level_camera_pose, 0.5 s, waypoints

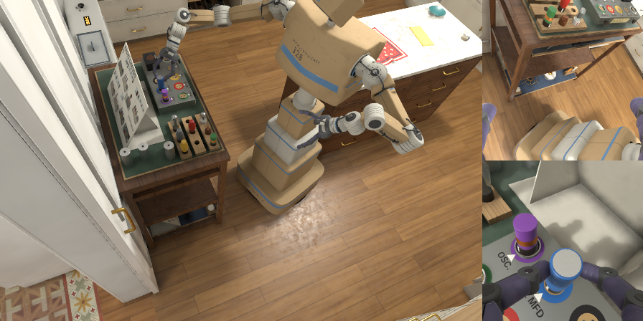R -295 1200 1202, -33 67 -67, -94 -15 31, 24, tips 0 -18 145, 0 22 146. L 341 1076 831, -65 67 35, 3 -44 90, 126, tips 0 75 146, 0 -74 147. Base. Camera 2224, 7 85 52, 100 -8 0
R426800551467567433406485531024t500500500i500500500 L585769458435567535503456590126t500500500i500500500 B500500500

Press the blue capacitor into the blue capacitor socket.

R426803551468567433406485531009t500531483i500451468
